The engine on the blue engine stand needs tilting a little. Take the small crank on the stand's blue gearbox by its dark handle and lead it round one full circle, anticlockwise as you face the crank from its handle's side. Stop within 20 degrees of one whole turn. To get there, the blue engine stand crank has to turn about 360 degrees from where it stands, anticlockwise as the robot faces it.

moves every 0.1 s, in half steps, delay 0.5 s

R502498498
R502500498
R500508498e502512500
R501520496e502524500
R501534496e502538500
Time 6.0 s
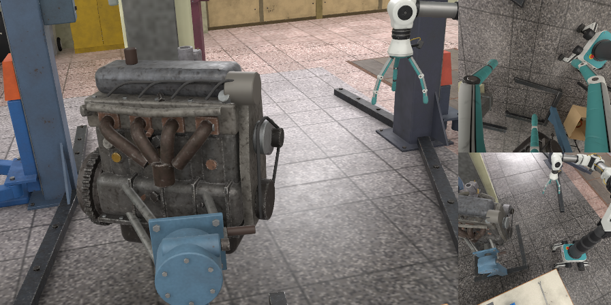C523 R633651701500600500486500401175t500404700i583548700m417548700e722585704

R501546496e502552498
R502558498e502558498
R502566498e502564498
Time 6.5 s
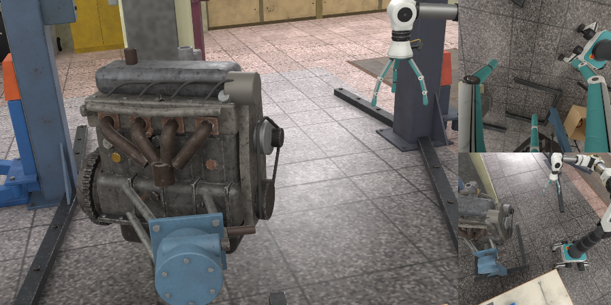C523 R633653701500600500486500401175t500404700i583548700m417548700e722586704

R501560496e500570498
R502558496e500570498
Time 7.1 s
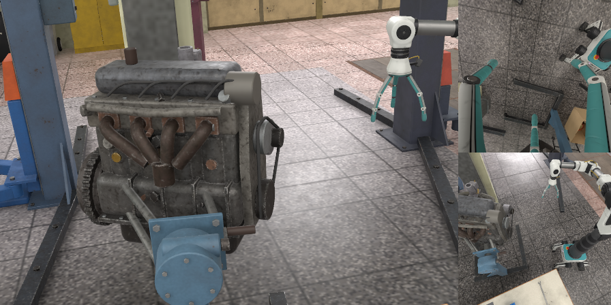C523 R633668701500600500486500401175t500404700i583548700m417548700e722599704

R500562498e499576496
R502556498e499572496
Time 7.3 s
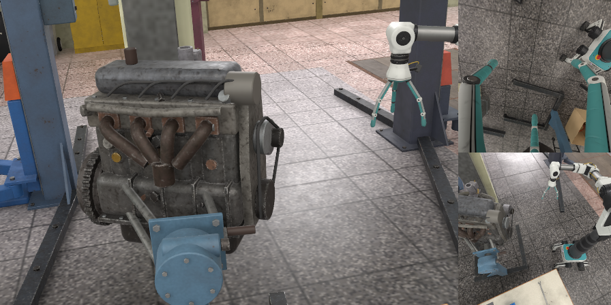C523 R633673701500600500486500401175t500404700i583548700m417548700e722604704

R502554496500500498500e499570496
R502550496e499566496
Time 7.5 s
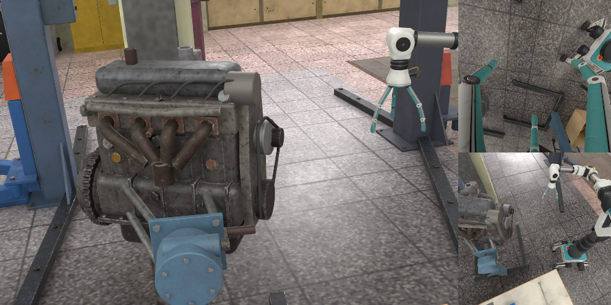C523 R633678701500600500486500401175t500404700i583548700m417548700e722610703

R502546498e498562498
R500550498e499566496
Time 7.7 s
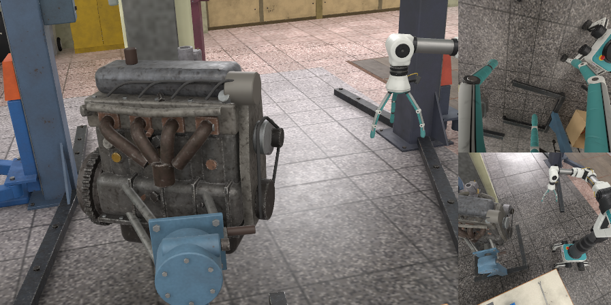C523 R633683701500600500486500401175t500404700i583548700m417548700e722616703

R502550498e501566496
R500550498e501570494
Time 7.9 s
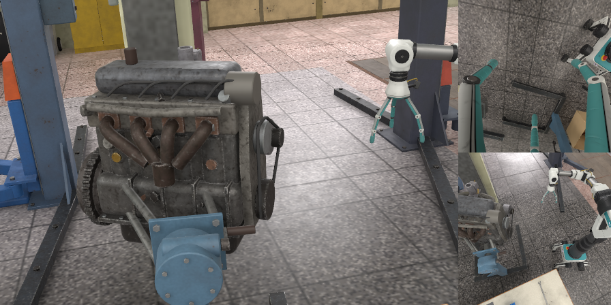C523 R633687701500600500486500401175t500404700i583548700m417548700e722621703

R502544498e501566496
R502542496e499570494
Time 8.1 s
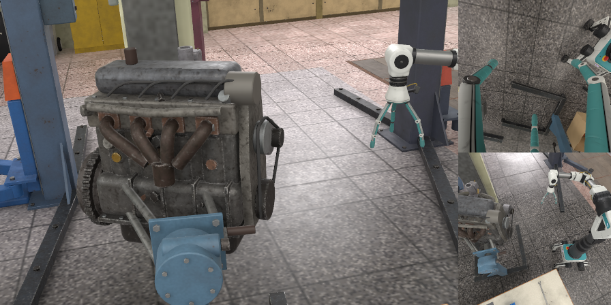C523 R633692701501600500486500401175t500404700i583548700m417548700e722627703

R502536498e499566496
R501528496500500502500e499560496
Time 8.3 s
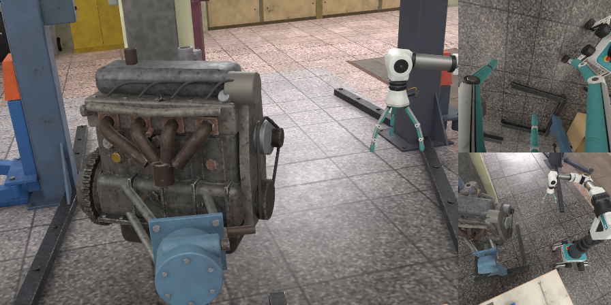C523 R633696701501600500486500401175t500404700i583548700m417548700e722631703

Re501542496
hold
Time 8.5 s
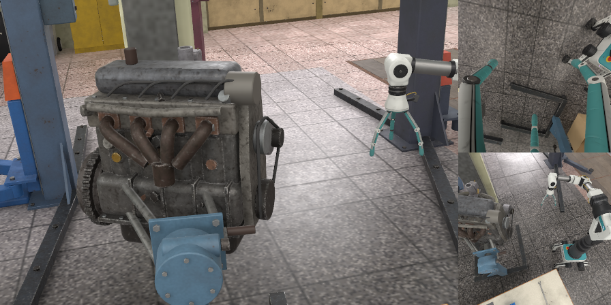C523 R633700701501600500486500401175t500404700i583548700m417548700e721636702

R502498498
hold
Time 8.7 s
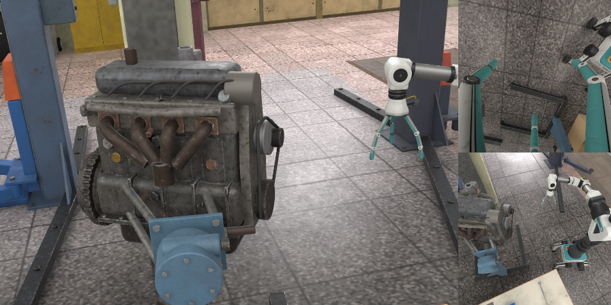C523 R633703701501600500486500401175t500404700i583548700m417548700e721642702

hold
R492498487492496501500t500501500i499499500m501499500e497486506
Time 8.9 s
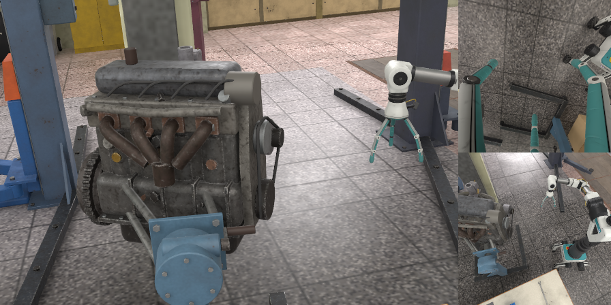C523 R633706701500600500486500401175t500404700i583548700m417548700e721647701

R481494471481494504500t500507500i494497500m506497500e493470511
R468490452467494508500t500512500i490494500m510494500
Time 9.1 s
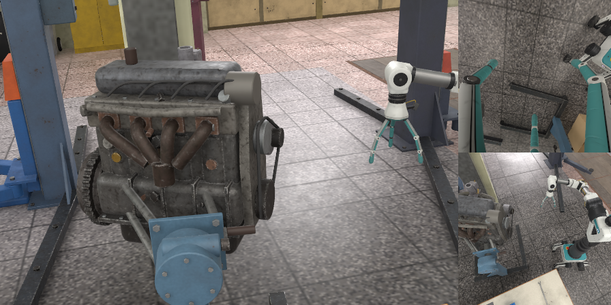C523 R633706701500600500486500401175t500404700i583548700m417548700e721649701

R454488432454496510500t500511500i490495500m510495500
R439486408440506514500t500511500i491495500m509495500
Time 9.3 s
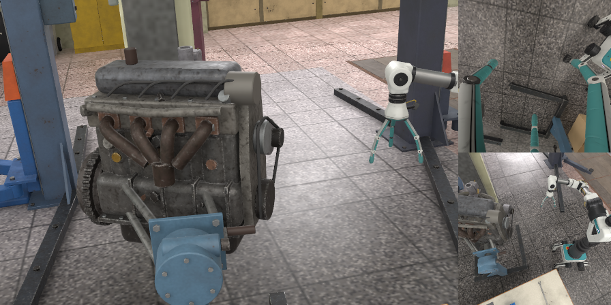C523 R633706701500600500486500401175t500404700i583548700m417548700e721649701

R429484390429520517500t500511500i491495500m509495500
R423484377422536514500t500511500i491494500m509494500
